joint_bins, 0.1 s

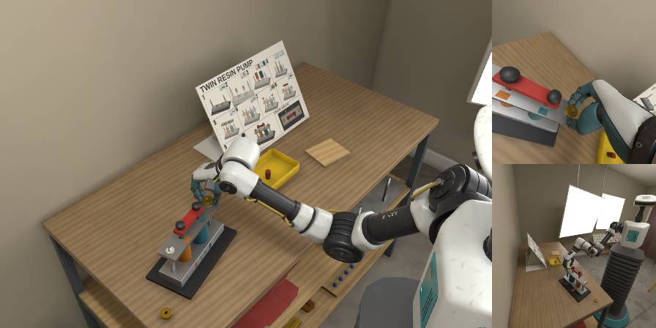R joints 30 16 93 3 -86 19, 567 -365 140, 0 0 -100, 93 -36 0, 23, tips 11 28 124, 24 65 125, 6 66 125, -10 41 57, -22 41 52. Torso joints 383. Base. Camera 254 481 1061, 18 -73 -66, -97 -24 0

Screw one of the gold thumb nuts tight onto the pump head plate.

128 128 128 128 128 128 20 128 131 127 127 126 127 127 127 128 128 128 128 128 128 128 128 128 128 128
